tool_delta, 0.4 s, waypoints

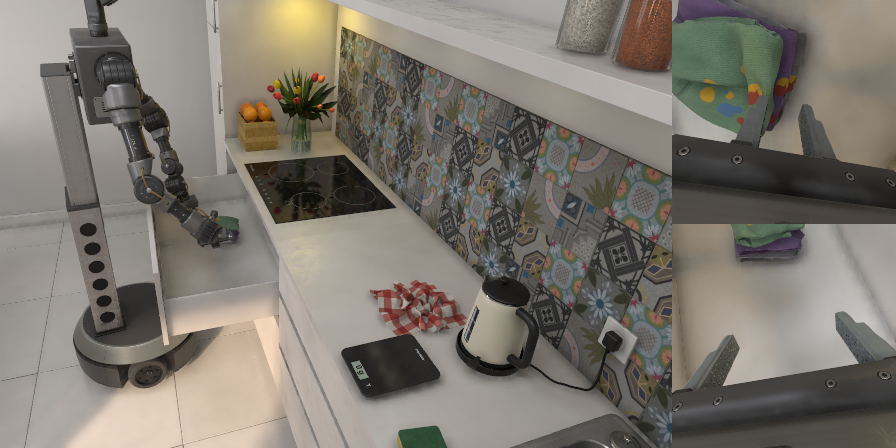R -432 1128 1768, -6 69 72, 96 -16 23, 110. L -620 1224 2098, 31 95 7, -92 32 -22, 36. Base. Camera 1323, 3 50 87, 100 -6 0

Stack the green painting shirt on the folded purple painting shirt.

R500500500 L498470459492497447500 B500500500
